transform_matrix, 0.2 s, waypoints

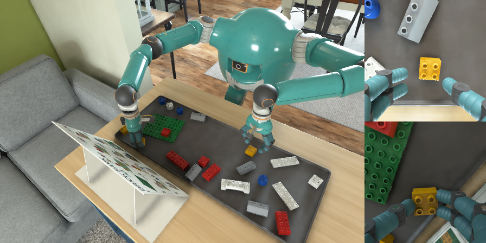R 690 -226 39, 1 -1 -100, 83 55 0, 25, tips 0 -21 144, 12 21 146, -12 21 146. L 512 190 56, 0 1 -100, -15 -99 -1, 45, tips 0 31 145, 12 -30 146, -12 -30 147. Base. Camera 1089 293 775, -56 -41 -72, -52 85 -8
right matrix: -0.552 0.834 0.008 0.690 0.834 0.552 -0.006 -0.226 -0.009 0.003 -1.000 0.039; gripper: 0.025; thumb: 0.000 -0.021 0.144; index: 0.012 0.021 0.146; middle: -0.012 0.021 0.146
left matrix: 0.988 -0.152 0.004 0.512 -0.152 -0.988 0.010 0.190 0.002 -0.011 -1.000 0.056; gripper: 0.045; thumb: 0.000 0.031 0.145; index: 0.012 -0.030 0.146; middle: -0.012 -0.030 0.147
base: 0.000 0.000 0.000

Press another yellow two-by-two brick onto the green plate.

right matrix: -0.582 0.813 0.008 0.685 0.813 0.582 -0.006 -0.227 -0.010 0.003 -1.000 0.062; gripper: 0.010; thumb: 0.000 0.009 0.129; index: 0.012 -0.006 0.135; middle: -0.012 -0.003 0.136
left matrix: 0.988 -0.152 0.004 0.511 -0.152 -0.988 0.010 0.190 0.002 -0.011 -1.000 0.056; thumb: 0.000 0.032 0.145; index: 0.012 -0.031 0.146; middle: -0.012 -0.031 0.146
